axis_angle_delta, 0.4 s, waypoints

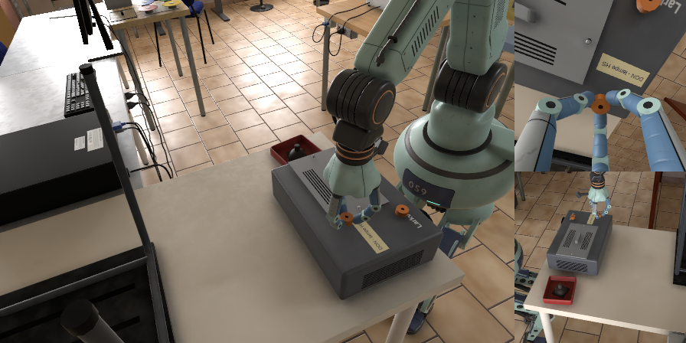R 433 8 154, 0 0 -100, 46 89 0, 18, tips 0 -17 146, 15 8 146, -15 9 146. Base. Camera 825 254 664, -46 -60 -65, -74 67 -9

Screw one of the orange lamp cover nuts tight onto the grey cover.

position: -3.5 -0.9 0.0; rotation: -0.01 0.00 1.00 48.3; gripper: 0.4; thumb: 0.0 1.0 -0.4; index: -1.3 -0.7 -0.7; middle: 1.3 -0.8 -0.7
base: 0.0 0.0 0.0
